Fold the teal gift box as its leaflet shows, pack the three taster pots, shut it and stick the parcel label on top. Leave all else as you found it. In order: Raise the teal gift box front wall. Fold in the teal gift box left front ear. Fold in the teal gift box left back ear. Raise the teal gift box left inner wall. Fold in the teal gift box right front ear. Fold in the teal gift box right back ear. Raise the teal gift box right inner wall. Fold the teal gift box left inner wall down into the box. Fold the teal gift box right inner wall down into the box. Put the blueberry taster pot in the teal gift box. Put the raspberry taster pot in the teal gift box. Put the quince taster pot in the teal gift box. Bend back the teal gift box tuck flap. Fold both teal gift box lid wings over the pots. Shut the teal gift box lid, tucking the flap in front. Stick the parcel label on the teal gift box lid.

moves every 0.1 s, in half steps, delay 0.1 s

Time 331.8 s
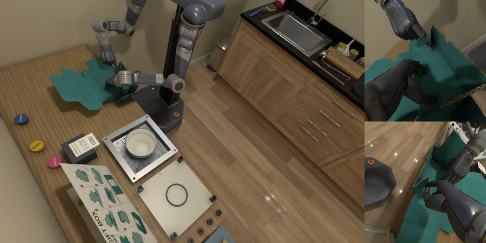C554 R436745506488598517555521420000t532579594i528611622m505540564r490538559l478538554e449726577 L451753463499600500566501425079t515500624i521407625m504406625r487405622l472404607e536722463

Ri502503499
hold
Ri501502499
Ri500499500
R492486503496502499500
R477464507489508493500i500500499
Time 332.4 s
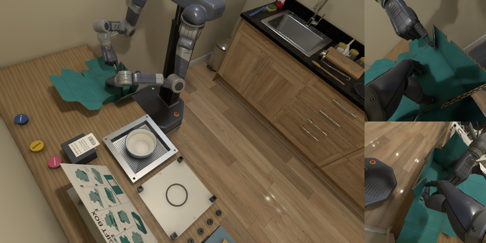C554 R436745506489598517556520419000t532579594i529613621m505540564r490538559l478538554e449726578 L451753463499600500566501425079t515500624i521407625m504406625r487405622l472404607e536722463

R463454509487512492500i500500499
R461454511487514492500i500498500
R459466512485518492500
R455482512483524494500i500498501
R452494515485528494500
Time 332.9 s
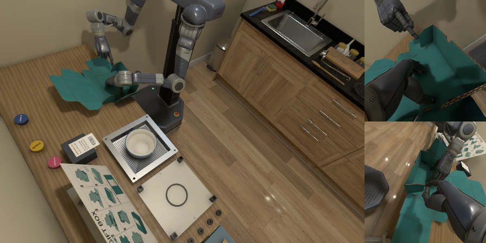C554 R426734508497600504544505410000t532579594i529610621m505540564r490538559l478538554e448726579 L451753463499600500566501425079t515500624i521407625m504406625r487405622l472404607e536722464

R450500515485530494500
R450506515485530496500
R449508513483530496500
R453512511483530496500
R457520508482530499500
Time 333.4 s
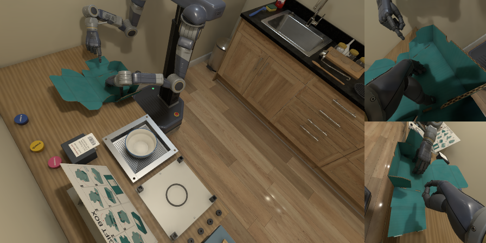C554 R412735512502599489517488402000t532579594i529609621m505540564r490538559l478538554e455728581 L451753463499600500566501425079t515500624i521407625m504406625r487405622l472404607e536722464

R460530505480528501500
R464536501480528501500
R467538498478528503500
R467540498478528503500
R469544496480526503500
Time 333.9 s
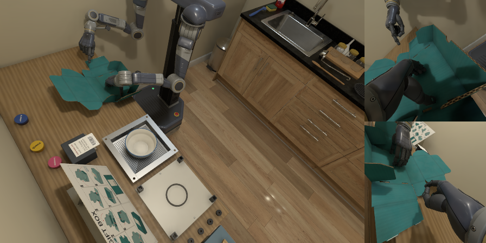C554 R401744512496595469490469405000t532579594i529609621m505540564r490538559l478538554e469730580 L451753463499600500566501425079t515500624i521407625m504406625r487405622l472404607e536722463

R473550492480522503500
R474558485482518504500
R477566477484512504500
R494548473488504504500
R513514474490496503500
